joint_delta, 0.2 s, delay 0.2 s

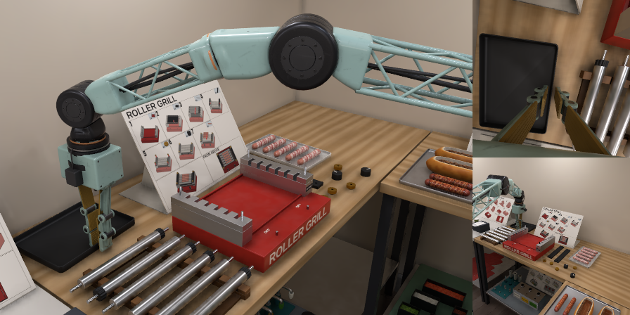R joints -25 76 36 0 68 110, 1018 468 27, 0 0 -100, -100 -9 0, 20. Torso joints 178. Base. Camera 195 1043 688, 54 -73 -42, -80 -60 1

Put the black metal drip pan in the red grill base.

R500500500500500500480 B500500500
